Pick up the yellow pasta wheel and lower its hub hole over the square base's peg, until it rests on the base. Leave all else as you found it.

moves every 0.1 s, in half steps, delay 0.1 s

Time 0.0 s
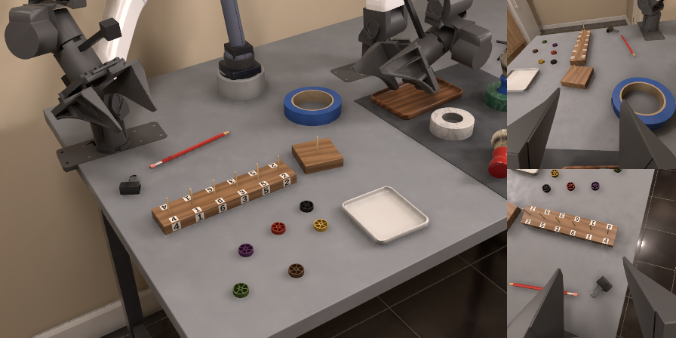C535 R450624457548581465445496417075 L545631507423528443451529582075

hold
R503500486493494507500
R506502465485486519496
R524500449474468527500
R544498440467450535494
R561498437461438538500
R571496438458432538497
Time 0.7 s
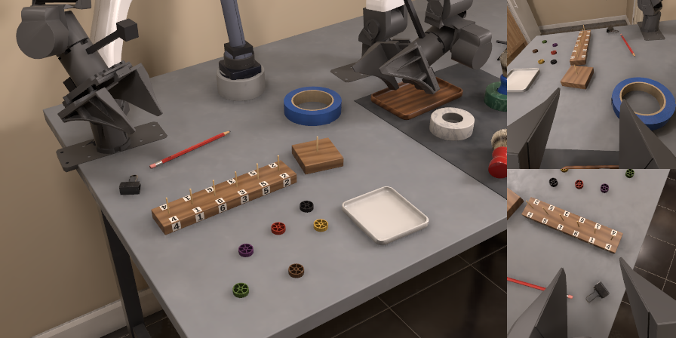C535 R455625456547583469460489409067 L545631507423528443451529582075

R577494438454428539500
R577496438453426538500
R577502441453424538500
R577508441455422538494
R577510443455422538500
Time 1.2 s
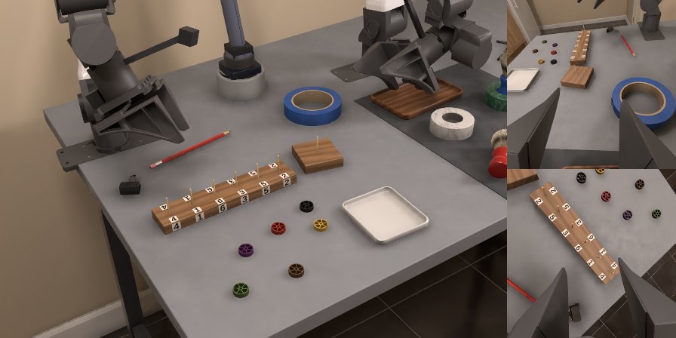C535 R469627450543588478509472405064 L545631507423528443451529582075

R577510443457420536500
R577510446458418538500
R577514449458416538494
R573518459463414539500
R564524468467412543500
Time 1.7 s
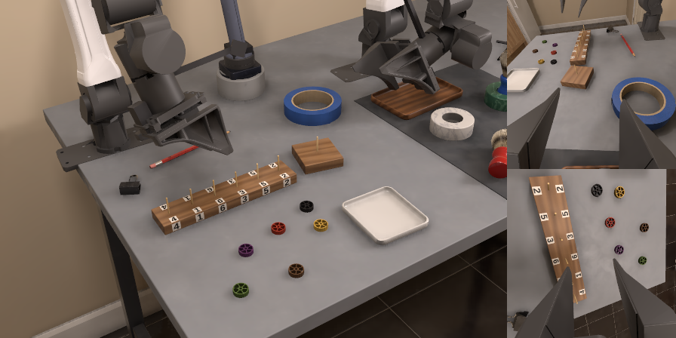C535 R484631444534592481556464426052 L545631507423528443451529582075

R559528471470412543500
R557532469471412544494
R552536472471412547500
R550538474471412547494
R552540472471412547500
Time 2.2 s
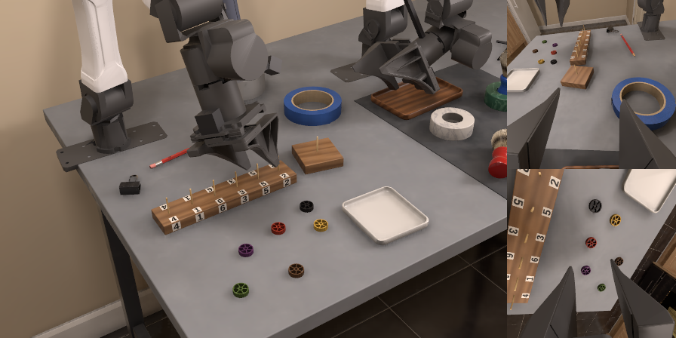C535 R498634438525594478590469469046 L545631507423528443451529582075

R555542469471414544500
R555544469473418543500
R550546471475424540500
R539542474478434537500
R526536475481444534500
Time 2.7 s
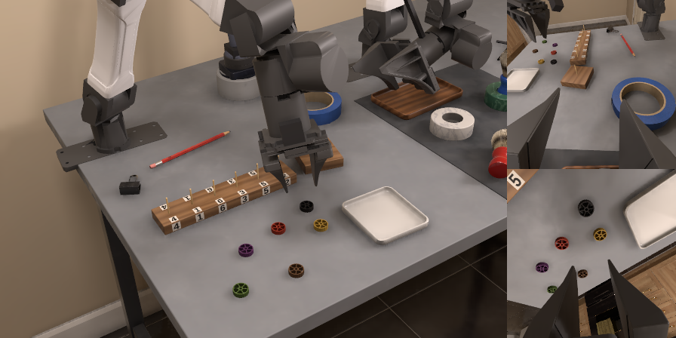C535 R512641432517595472598488518040 L545631507423528443451529582075

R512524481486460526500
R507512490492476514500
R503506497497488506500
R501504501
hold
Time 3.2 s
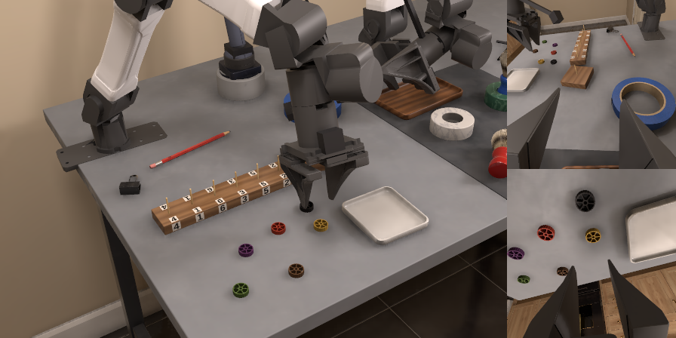C535 R517645429514594468592500539040 L545631507423528443451529582075

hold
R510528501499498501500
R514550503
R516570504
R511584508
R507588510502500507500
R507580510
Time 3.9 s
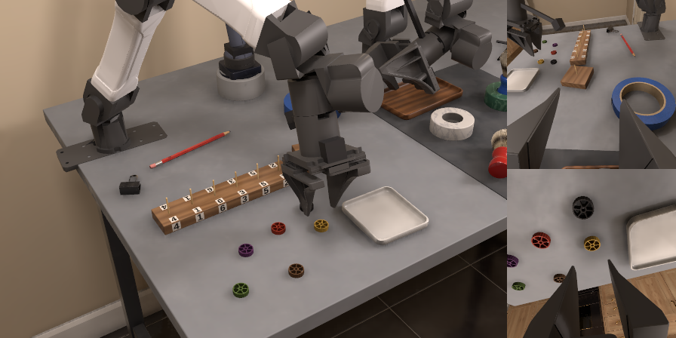C535 R517650430514594468592499540040 L545631507423528443451529582075

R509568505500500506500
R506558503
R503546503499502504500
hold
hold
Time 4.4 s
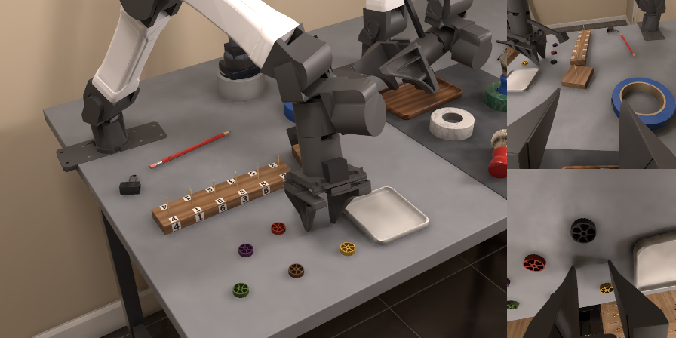C535 R518657431513594470592501540040 L545631507423528443451529582075

hold
R496508493502498507500
R495484482503492508500
R512470459502488507500
R533462434500486503500
R544470420500486500500
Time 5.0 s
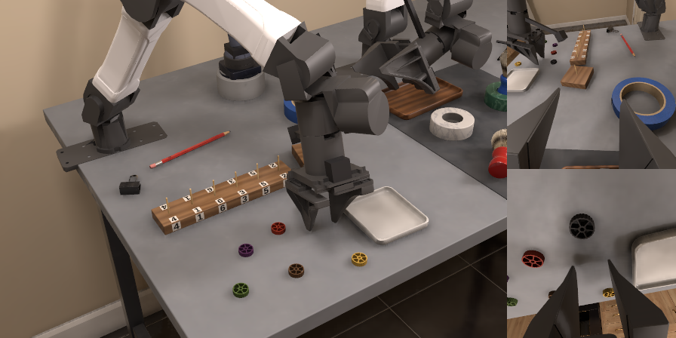C535 R519655429512594470591501541040 L545631507423528443451529582075

R539492419501488501500
R526512436503488506500
R513524457506488508500
R505524480506490508500
R501516493503494506500
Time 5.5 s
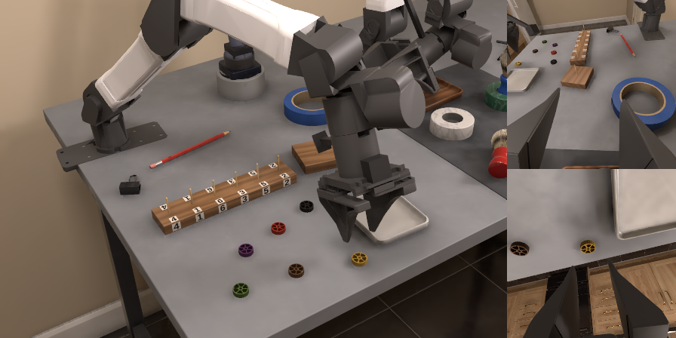C535 R530648413520591464589499546040 L545631507423528443451529582075

R497512500
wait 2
R500516492500498500500
R503522486497500497500
R501536484
R500552486500498500500
R494560489501498501500
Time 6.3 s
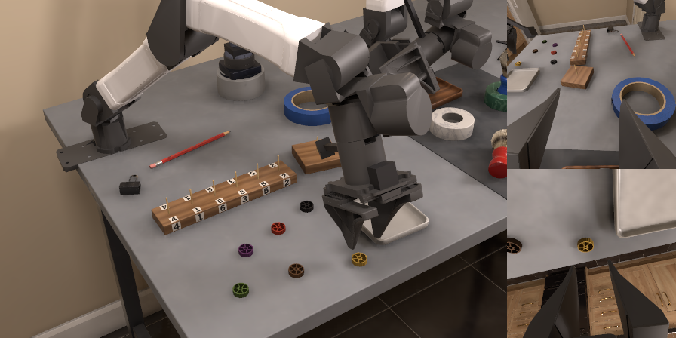C535 R531650411520591464588499547040 L545631507423528443451529582075

R493562487503498503500
R491566489504498504500
R490564493506498506500
hold
hold
